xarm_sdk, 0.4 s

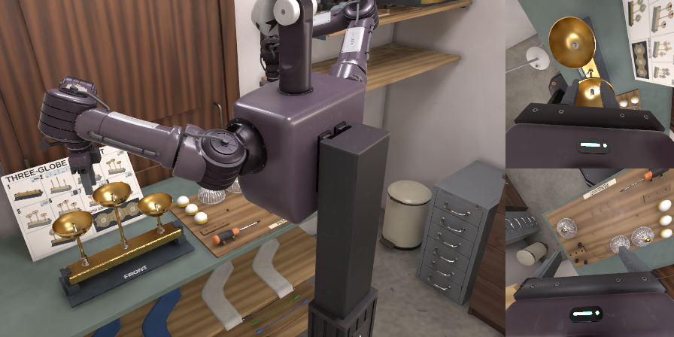R 424 -369 364, -7 -3 -100, 48 88 -6, 110. L 556 307 320, 1 0 -100, 80 -60 1, 40. Base. Camera -505 700 933, 62 -61 -49, -72 -69 -4
right.set_servo_cartesian([424.1, -368.8, 364.3, -176.5, -2.5, 151.3])
right.set_gripper_position(850)
left.set_servo_cartesian([555.8, 307.3, 320.1, 179.4, -0.5, 52.9])
left.set_gripper_position(307)
base.move(0.0, 0.0, 0.0)

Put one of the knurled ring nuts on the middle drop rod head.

right.set_servo_cartesian([424.1, -369.4, 364.2, -176.6, -2.5, 151.3])
left.set_servo_cartesian([554.2, 259.1, 322.5, 179.6, -0.7, 47.2])
base.move(-0.2, -0.2, 0.0)
